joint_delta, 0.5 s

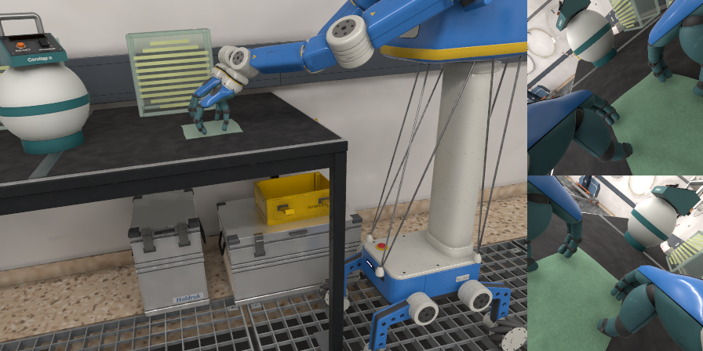R joints 30 29 -12 75 34 -61 10, 690 -267 852, 1 11 -99, 100 6 2, 48, tips 15 15 124, 21 78 125, 4 78 125. L joints 62 -1 -54 45 20 -58 63, 686 -128 851, 2 -11 -99, -100 -1 -2, 47, tips 15 -16 124, 21 -78 125, 4 -78 125. Torso joints 661. Base. Camera 818 1095 1172, -21 -90 -37, -97 25 -6

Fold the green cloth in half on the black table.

R501493497479499517493501t500500500i500500500m500500500 L501484499462497525497501t500501500i500500500
